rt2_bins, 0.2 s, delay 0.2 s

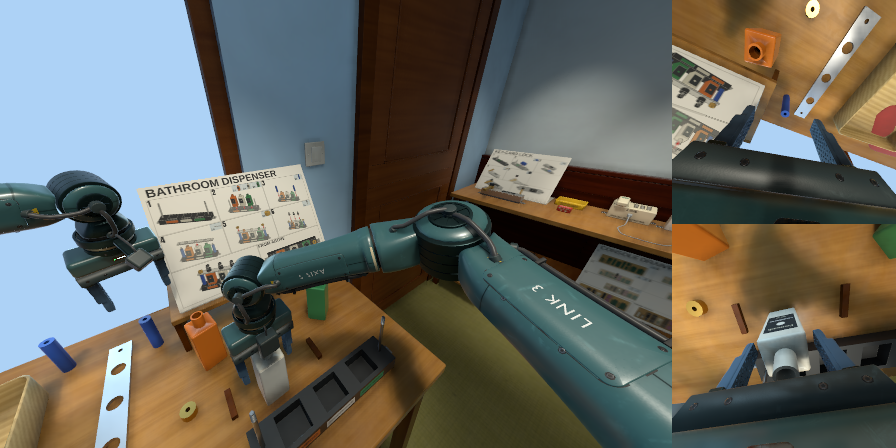R 406 97 98, 0 -1 -100, 56 -83 1, 78. L 489 338 230, 15 12 -98, -68 73 -1, 78. Base. Camera 120 -10 546, 88 -9 -46, -11 -99 0

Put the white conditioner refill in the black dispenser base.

0 128 128 128 128 128 128 191 128 128 128 128 128 128 74 128 128 128
